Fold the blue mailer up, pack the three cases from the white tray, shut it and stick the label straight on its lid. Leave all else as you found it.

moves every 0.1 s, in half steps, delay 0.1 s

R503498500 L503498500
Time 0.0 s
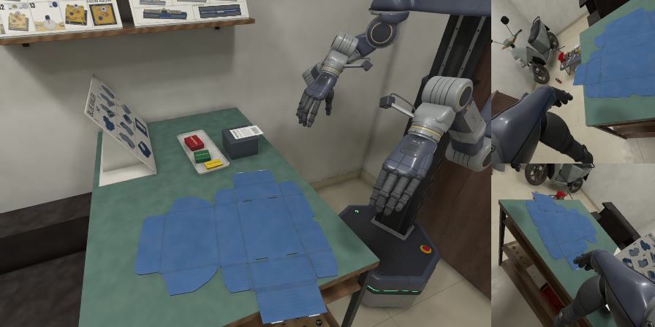C535 R560602460501600500427500432096t515488623i521606624m504606625r487607622l472604602e574595543 L580606370500600500573500568096t515512623i521394624m504394625r487393622l472396602e654605410

R503494500 L503494500
R503480500e499482498 L503480500e499480498
R503462500e500464500 L503462500e500464500
R503452500e499454498 L503452500e499454498
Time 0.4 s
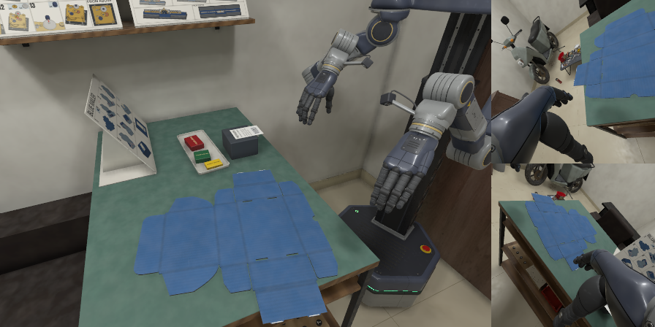C535 R560600460501600500427501432096t515488623i521606624m504606625r487607622l472604602e573593542 L580605370501600500573500568096t515512623i521394624m504394625r487393622l472396602e654604409

R503454500e496456498 L503454500e499456498
R503460500e500460500 L503460500e500460500
R503474500e505470503 L503474500e503470503
hold
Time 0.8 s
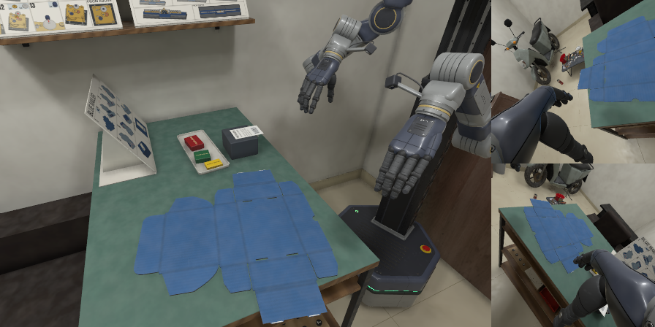C535 R560590460501600500427500432096t515488623i521606624m504606625r487607622l472604602e573584542 L580594370500600500573500568096t515512623i521394624m504394625r487393622l472396602e654594409

hold
hold
hold
hold
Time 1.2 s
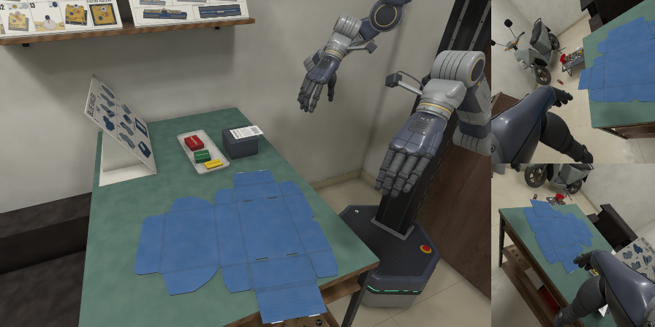C535 R560590460501600500427501432096t515488623i521606624m504606625r487607622l472604602e574582543 L580594370500600500573500568096t515512623i521394624m504394625r487393622l472396602e654592410

B502501498
B509506489
B520513475
B531521462
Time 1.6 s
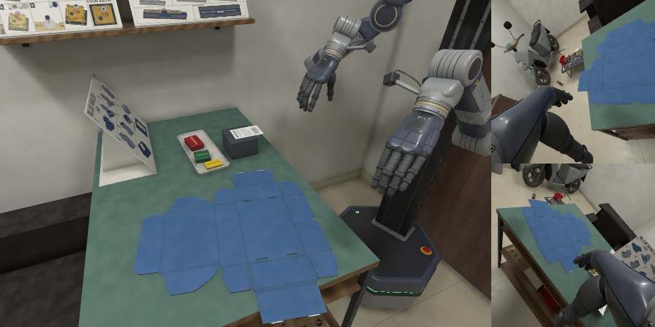C535 R559589461500600500425500433096t515488623i521606624m504606625r487607622l472604602e574582542 L577593370500600500575500566096t515512623i521394624m504394625r487393622l472396602e653592408

B541526451
B548530443
B551531440
B550531440
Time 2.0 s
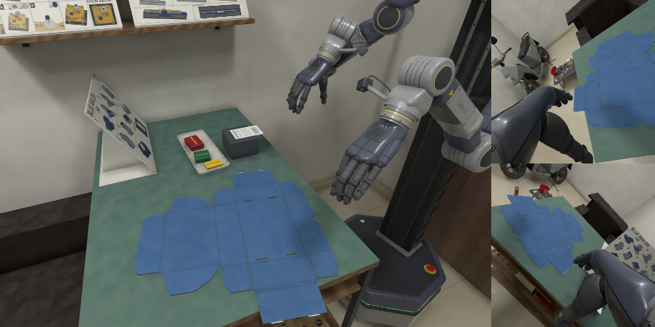C535 R549589456500600500416500446096t515488623i521606624m504606625r487607622l472604602e577582536 L553594363500600500584500554096t515512623i521394624m504394625r487393622l472396602e636592392

B546528443
B540525451
B531520462
L504496505 B521513475
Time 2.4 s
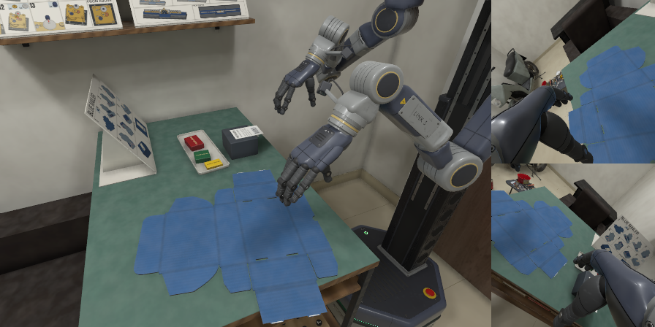C535 R539590454501600500408501460096t515488623i521606624m504606625r487607622l472604602e580582528 L528594362500600500592500540096t515512623i521394624m504394625r487393622l472396602e613592376

B509505489
hold
hold
hold
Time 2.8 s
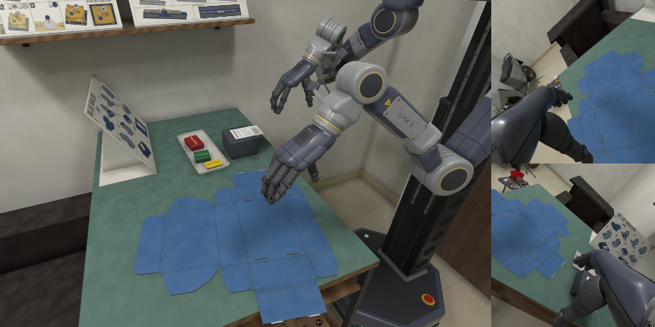C535 R538589454501600500407500463096t515488623i521606624m504606625r487607622l472604602e581582526 L523593363500600500593500537096t515512623i521394624m504394625r487393622l472396602e607592373

hold
hold
hold
hold
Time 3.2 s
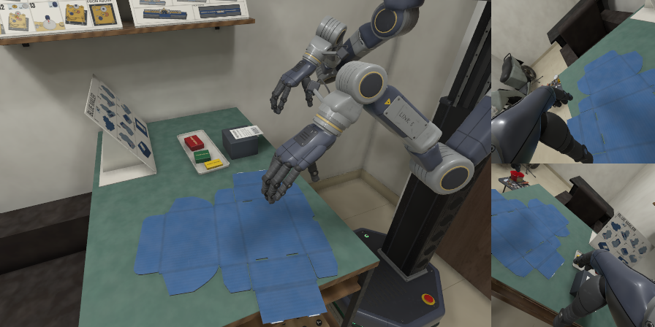C535 R537590454501600500407501463096t515488623i521606624m504606625r487607622l472604602e581582526 L523594363500600500593500537096t515512623i521394624m504394625r487393622l472396602e607592373

hold
hold
hold
R497498497
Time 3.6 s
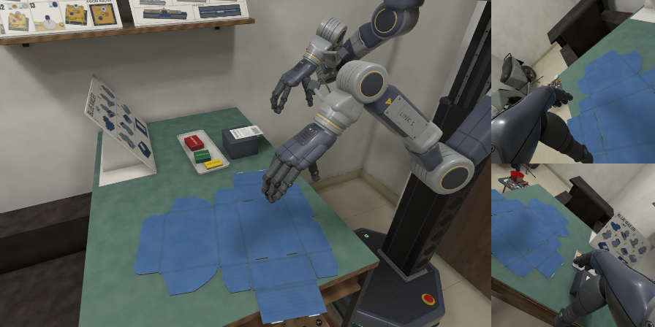C535 R538589455501600500407500463096t515488623i521606624m504606625r487607622l472604602e581582526 L523593363500600500593500537096t515512623i521394624m504394625r487393622l472396602e607592373

R492494494500500503500
R481488490498502507500e488506486
R470482486495502510500e485512473
R462478480493502511500e480514467
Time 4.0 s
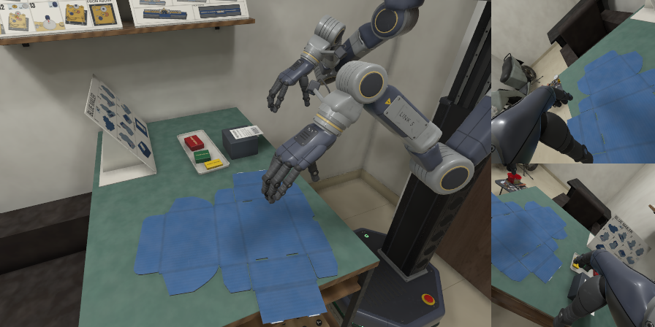C535 R534588453497600499407497464096t515488623i521606624m504606625r487607622l472604602e579582525 L523594363500600500593500537096t515512623i521394624m504394625r487393622l472396602e607592373

R454474477493504511500e475514461
R448470473492506512500e474516451
R444470472490506513500e476520444
R443472470490508513500e478522437
